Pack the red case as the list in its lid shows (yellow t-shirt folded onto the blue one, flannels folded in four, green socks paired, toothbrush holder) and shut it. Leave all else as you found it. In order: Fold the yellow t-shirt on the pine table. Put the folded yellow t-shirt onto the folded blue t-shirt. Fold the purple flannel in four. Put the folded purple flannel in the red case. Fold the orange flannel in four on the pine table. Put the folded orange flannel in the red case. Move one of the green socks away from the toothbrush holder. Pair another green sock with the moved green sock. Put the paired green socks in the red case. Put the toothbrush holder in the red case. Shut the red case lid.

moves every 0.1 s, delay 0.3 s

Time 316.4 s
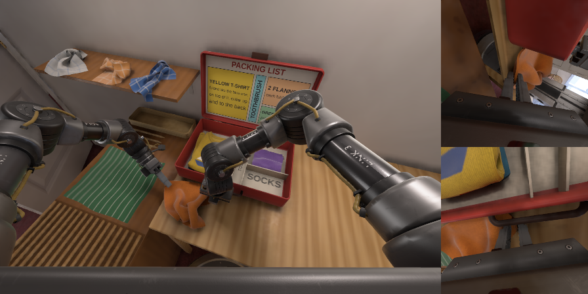C551 R495672325493598517595512473016e549572334 L448669336559564450549423458007e393573325 E500552

R497500502499501496495
R497500501499501494500
hold
R499500500
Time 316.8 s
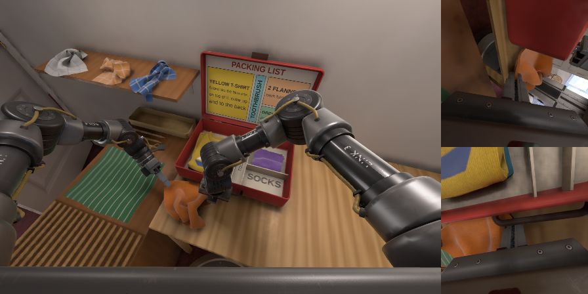C551 R494672326494599516595510472003e546572333 L448669336559564450549423458003e393573325 E500552

hold
hold
hold
hold
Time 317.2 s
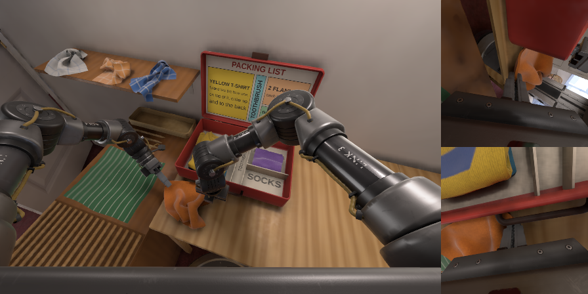C551 R494672326499599515596506471003e543572333 L448669336559564450549423458003e393573325 E500552

hold
hold
R499498496501496500500 L499498498502501500500
R498496491502492501500 L499496496504502499500e490497494
R498494489502491502500 L499493494506502499500
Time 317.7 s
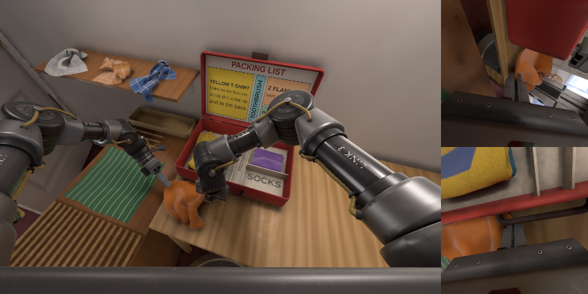C551 R493672326499599515596506471003e543572333 L448669336559564450549423458003e393573325 E500552

R499492490502491502500 L499492493505502499500
R500491491503491501500 L499490495505503499500
R500490492503490501500 L499490496505503499500
R501489493502490502500 L500489496506503499500
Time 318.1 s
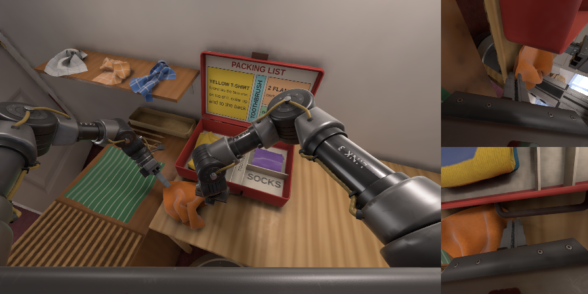C551 R493670323495598518598508481003e544570333 L447667334558566453547425453003e388571322 E500552

R502487495503490502500e503486503 L500489495506503499500
R502486496504488502500e505486504 L500486496507504498500
R502483498504485503500e509485503 L499485496509504498500
R503481498504483503500e515485505 L499483496510504498500e482490489
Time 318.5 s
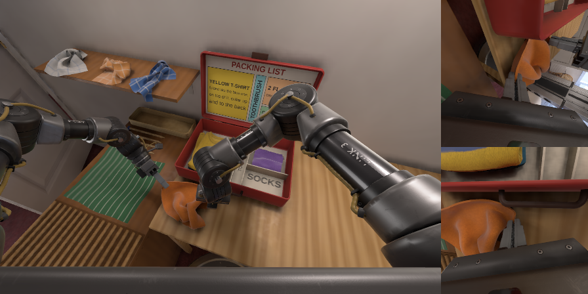C551 R493666320490597520599511495003e544566334 L447663332557569456544429445003e384566320 E500552

R504478498505482503500 L500480496510505498500e482490487
R505477497505482503500 L500479496509505498500
R505474498505483503500 L501477496510505498500
R505473498505483503500 L501476496510505498500
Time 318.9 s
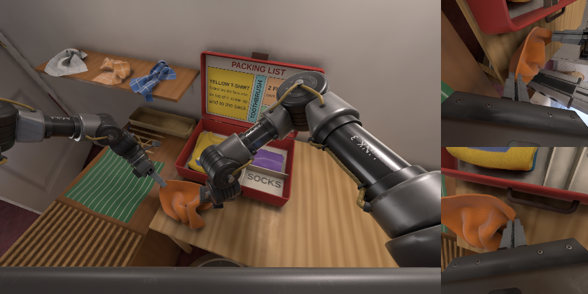C551 R494658318482596523597514518003e549560336 L447657330557573462539435434003e377562316 E500552

R505473498505483503500 L501475497510505498500
R505474498505483503500 L501476498509505498500
R505474499505482503500 L502476498509505498500
R506474500504482503500 L503475499510505498500
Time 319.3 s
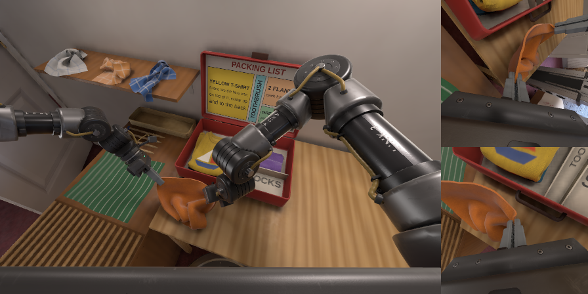C551 R496647318472593525589516543003e557552337 L447647329556576469532445423003e371555311 E500552

R507474501504483503500 L504474500510505498500
R508473503505484503500e536486497 L505474501509505498500
R509473505505484503500e539487495 L507474502509505498500
R510473508504483503500e545488492 L508473503509505498500
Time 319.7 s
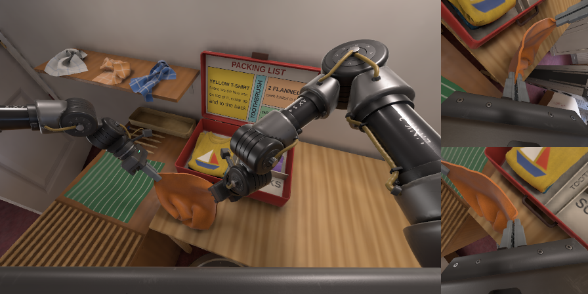C551 R499636317462590522575515565003e571546337 L448636328556579476525456414003e367549307 E500552

R511474510504483503500 L508473503509504498500
R512473511505483503500 L509472504510504498500e497484494
R512472511505484503500 L510472504510505498500e499483496
R512472512504484503500 L511472504509505498500e499484497
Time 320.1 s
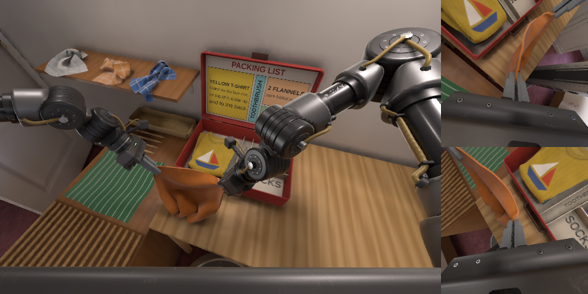C551 R502625320453587518556513582003e588541334 L451625329557580482518467407003e365543305 E500552

R513473513504483503500 L511473505509505498500e499486497
R513473513505483503500 L511473506509505498500
R513474512505484503500 L512473505509504498500
R513474511503488503500 L512473505507503498500
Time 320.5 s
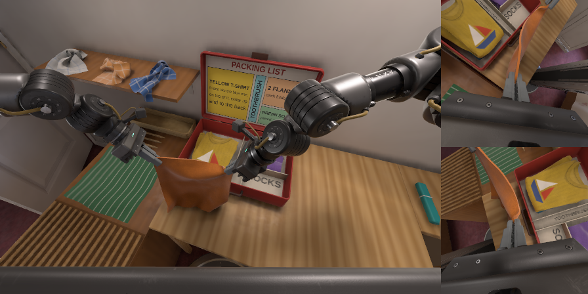C551 R507614325446583512535509593003e605537328 L455614331558580490511480403003e365537303 E500552

R513474511502492502500 L512474505505502498500
R514474512501495501500 L513474506503502499500
R514475512501495500500 L514475507503502499500
R515475512501495501500e513485486 L514475508503501500500
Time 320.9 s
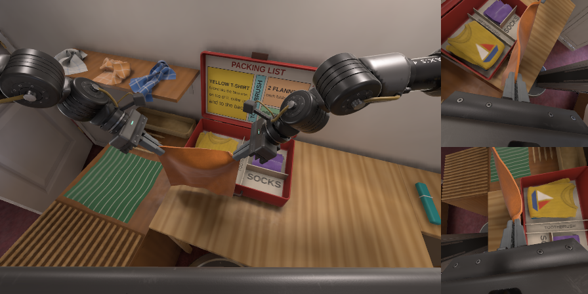C551 R513603330441580505516505599003e615533321 L459603334560580496505491401003e366531303 E500552

R516475513502495501500 L515475509503501500500
R517475513502495501500 L516475509503501499500e513482505
R517476513501495501500 L517475509503502499500e512483505
R517476514501495500500 L517475509503502499500e514485506
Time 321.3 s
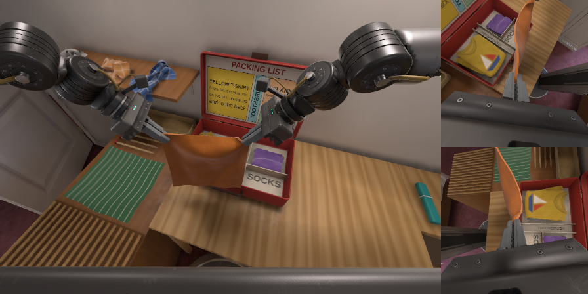C551 R519592335440580503508503600003e622528315 L465592336560580498503495400003e370525305 E500552

R516477513501495500500 L517477510503501499500
R510485508 L511486506
R504495503 L504495502
hold
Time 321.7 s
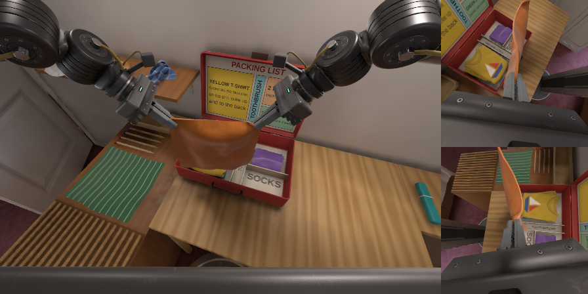C551 R526582341439579500501501600003e625523311 L472582340561579500501499400003e376519308 E500552

L499500500
R499500500
hold
hold
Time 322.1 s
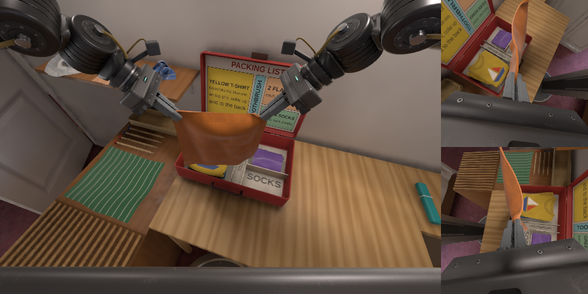C551 R528579342439579499499501600003e626523310 L474579342562579500501500400003e377518308 E500552

hold
hold
hold
hold
